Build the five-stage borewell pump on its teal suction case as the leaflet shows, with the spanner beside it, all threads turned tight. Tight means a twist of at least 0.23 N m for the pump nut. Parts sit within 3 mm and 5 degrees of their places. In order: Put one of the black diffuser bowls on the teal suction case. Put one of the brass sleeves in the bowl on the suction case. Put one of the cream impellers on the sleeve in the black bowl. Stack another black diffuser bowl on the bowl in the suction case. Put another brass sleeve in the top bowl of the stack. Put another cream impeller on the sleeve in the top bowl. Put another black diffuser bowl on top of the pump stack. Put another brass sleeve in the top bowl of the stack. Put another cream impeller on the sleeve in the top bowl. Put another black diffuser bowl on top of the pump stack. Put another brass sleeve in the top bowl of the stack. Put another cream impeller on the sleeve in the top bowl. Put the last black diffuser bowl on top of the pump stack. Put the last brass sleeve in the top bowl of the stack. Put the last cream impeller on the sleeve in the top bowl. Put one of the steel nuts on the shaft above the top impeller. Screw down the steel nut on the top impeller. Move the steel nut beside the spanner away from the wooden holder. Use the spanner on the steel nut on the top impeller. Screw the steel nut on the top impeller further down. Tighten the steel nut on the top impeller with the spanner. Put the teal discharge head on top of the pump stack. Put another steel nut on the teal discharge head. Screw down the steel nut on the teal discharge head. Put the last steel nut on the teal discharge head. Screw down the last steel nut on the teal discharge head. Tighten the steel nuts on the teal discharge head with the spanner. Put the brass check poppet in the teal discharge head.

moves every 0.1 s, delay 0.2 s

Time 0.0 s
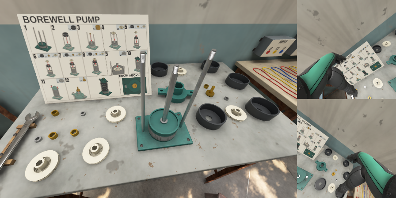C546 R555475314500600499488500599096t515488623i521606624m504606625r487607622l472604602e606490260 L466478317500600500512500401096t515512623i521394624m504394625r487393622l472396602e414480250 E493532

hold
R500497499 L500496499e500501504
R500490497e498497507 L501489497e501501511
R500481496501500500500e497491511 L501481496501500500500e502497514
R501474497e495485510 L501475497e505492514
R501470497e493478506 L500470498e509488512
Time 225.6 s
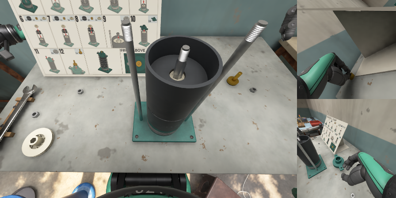C560 R575533303455584469443500582016t516531624i524562626m506563625r490540566l479539560e625550239 L404574372545571554437568463000t514461622i519450625m507456568r490459561l478460555e391556262 E500545

L489501497499497500500i500498500
L493502497500498500500i500498500
L496502498i500498500
L497501499500499500500i500498500
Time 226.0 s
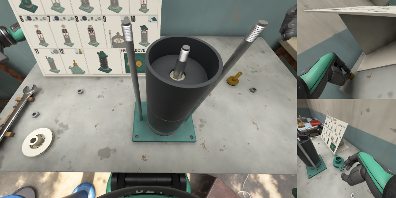C560 R575533303455584469443500582016t516531624i524562626m506563625r490540566l479539560e625550239 L400574371543571555439568460000t514461622i519450625m507456568r490459561l478460555e389556259 E500545

L498501500i500498500
Li500498500
Li500498500
Li500498500
Li500498500
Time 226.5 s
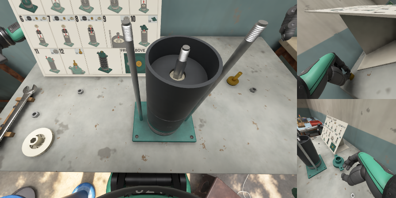C560 R575533303455584469443500582016t516531624i524562626m506563625r490540566l479539560e625550239 L399574371543571556439568459000t514461622i519450625m507456568r490459561l478460555e389556258 E500545

Li500498500
Li500498500
Li500498500
Li500498500
Li500498500
Li500498500
Li500498500
L500497500i500498500
L500493500i500498500
L500486500i500498500
L501481500499499500500i500497500
L500484500494496499500t500504500i499492501m500501501r500500501
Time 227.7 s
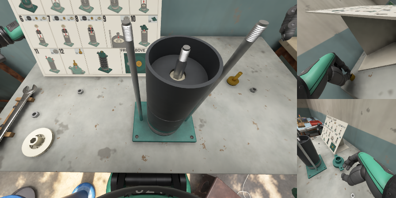C560 R575533303455584469443500582016t516531624i524562626m506563625r490540566l479539560e625550239 L399572370543571556439568459000t514462622i519451625m507456568r490459561l478460555e388555258 E500545

L500492499489492498500t500513501i498481502m500501504r500501503l500500502
L499498499485489497500t500518501i497475501m500500505r500502504
L499500499484488497500m500500504
L499499500484488497500t500506501i498491499r500500502l500500502
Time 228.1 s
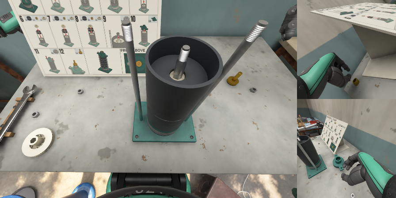C560 R575533303455584469443500582016t516531624i524562626m506563625r490540566l479539560e625550239 L399567370540576551444564448007t514470623i517440627m507457571r490459563l478460557e386553256 E500545

L500500500484489497500i499499499
L501500500484489496500t501499500r500499501
L501500499485489494500l501501501
L502499499485489493500t501499500i500501500
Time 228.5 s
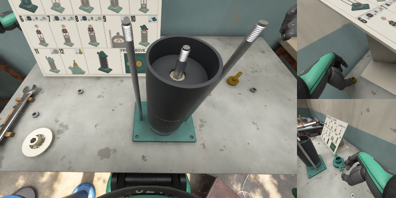C560 R575533303455584469443500582016t516531624i524562626m506563625r490540566l479539560e625550239 L399568370536586537458550424023t514480624i515427626m507457574r490460566l478460559e383547254 E500545

L502500499485489492500t500499500
L502500499486488492500
L501501499486488492500e498491501
L499501499486489491500t500499501i499501500
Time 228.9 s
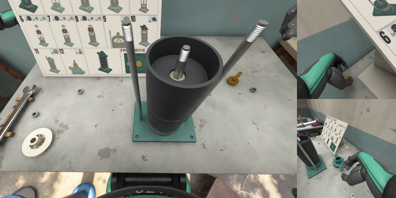C560 R575533303455584469443500582016t516531624i524562626m506563625r490540566l479539560e625550239 L400568369540588526474538411021t515479624i515428626m507457574r490460566l479461560e382545254 E500545

L497503499486489490500
L495504499487488490500t500499500i500501500
L495504499488488489500
L494504499489488489500
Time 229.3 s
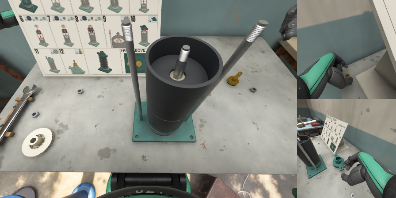C560 R575533303455584469443500582016t516531624i524562626m506563625r490540566l479539560e625550239 L399569368550585515496520402020t515478625i515429626m507457574r490460566l479461560e382542255 E500545

L493505499490489489500
L493505499492491491500
L495504499494494493500
L497502499496496496500
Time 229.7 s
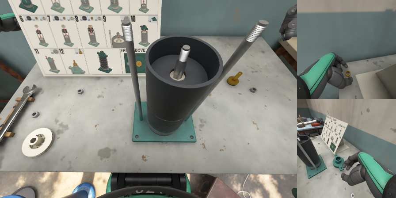C560 R575533303455584469443500582016t516531624i524562626m506563625r490540566l479539560e625550239 L397571368560579512513505401020t515477624i515429626m507457574r490460566l479461560e382542255 E500545

L499501499498498498500
L499500499499499499500
hold
hold
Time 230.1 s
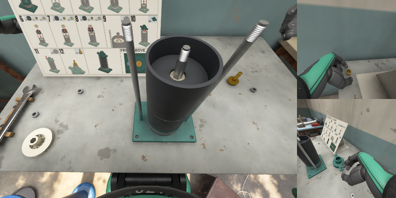C560 R575533303455584469443500582016t516531624i524562626m506563625r490540566l479539560e625550239 L396572367563577511516501401020t515477624i515429626m507457574r490460566l479461560e382542255 E500545

hold
L501500500
L502502501
L502504502
L501505502499499500500
L501505502
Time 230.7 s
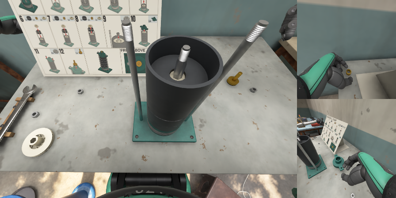C560 R575533303455584469443500582016t516531624i524562626m506563625r490540566l479539560e625550239 L396572368563577511517500401020t515477624i515429626m507457574r490460566l479461560e382542255 E500545

L501504502500500500500
L501504502
L501504502
L501505502
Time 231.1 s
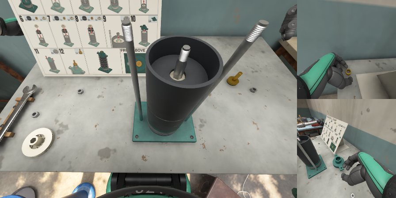C560 R575533303455584469443500582016t516531624i524562626m506563625r490540566l479539560e625550239 L397574369563577511517500401020t515477624i515429626m507457574r490460566l479461560e383543257 E500545

L501505502
L501504502
L501504502
L500499500
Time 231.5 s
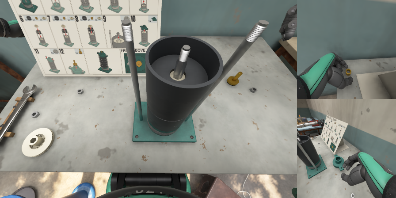C560 R575533303455584469443500582016t516531624i524562626m506563625r490540566l479539560e625550239 L397576369563577511517500401020t515477624i515429626m507457574r490460566l479461560e384544257 E500545

L500499499
hold
hold
hold
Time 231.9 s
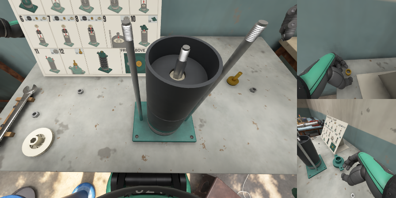C560 R575533303455584469443500582016t516531624i524562626m506563625r490540566l479539560e625550239 L397577370563577511517500401020t515478624i515429626m507457574r490460566l479461560e384544257 E500545

hold
Lt500499500i500502500
Lt500496500i500506500
hold
L500500499t500496500i500506500
Lt500496500i500506500
